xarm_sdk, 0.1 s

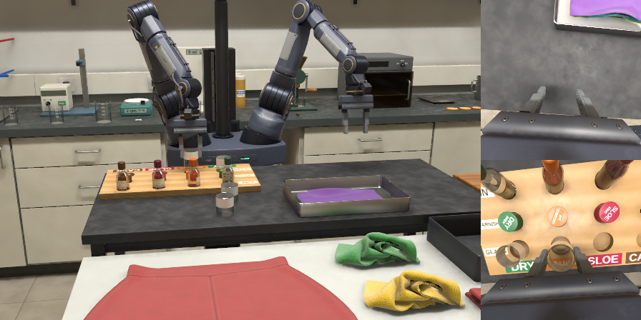R 324 -149 87, 14 0 -99, -1 -100 0, 49. L 356 422 156, 17 0 -99, -1 -100 0, 59. Base. Camera 2005 -222 550, -95 14 -28, 15 99 -1
right.set_servo_cartesian([324.5, -149.5, 87.5, 179.9, -7.9, -0.7])
right.set_gripper_position(381)
left.set_servo_cartesian([355.5, 421.7, 156.4, -180.0, -9.9, -0.8])
left.set_gripper_position(459)
base.move(0.0, 0.0, 0.0)

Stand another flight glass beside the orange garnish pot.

right.set_servo_cartesian([324.6, -149.2, 78.2, 179.8, -8.0, -0.7])
right.set_gripper_position(360)
left.set_servo_cartesian([355.3, 421.6, 156.5, -179.9, -9.9, -0.8])
